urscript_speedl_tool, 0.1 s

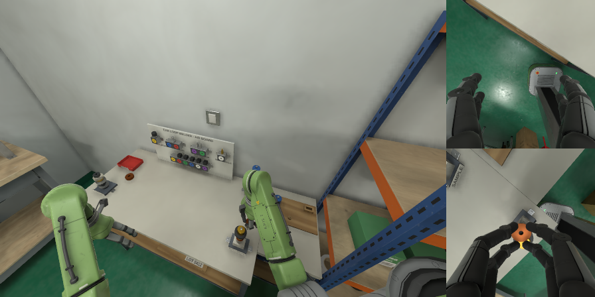R 112 659 335, 1 100 1, 32 0 -95, 12, tips 20 -11 147, 18 17 148, -18 11 147, -18 -9 147. L -395 604 231, 0 100 0, 99 0 12, 126, tips 18 74 147, 18 -74 147, -18 -74 147, -18 74 147. Base. Camera 855, 0 62 78, 100 0 0

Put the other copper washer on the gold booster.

speedl(in_tool([-0.088, 0.008, 0.001, -0.01, 0.01, -0.18]), a=5) # right
rq_move(254) # right
set_thumb([0.000, 0.000, 0.000]) # right
set_index([0.000, 0.000, 0.000]) # right
set_middle([0.000, 0.000, 0.000]) # right
set_ring([0.000, 0.000, 0.000]) # right
speedl(in_tool([0.000, 0.000, 0.000, 0.00, 0.00, 0.00]), a=5) # left
rq_move(0) # left
set_thumb([0.000, 0.000, 0.000]) # left
set_index([0.000, 0.000, 0.000]) # left
set_middle([0.000, 0.000, 0.000]) # left
set_ring([0.000, 0.000, 0.000]) # left
set_base([0.000, 0.000, 0.00])
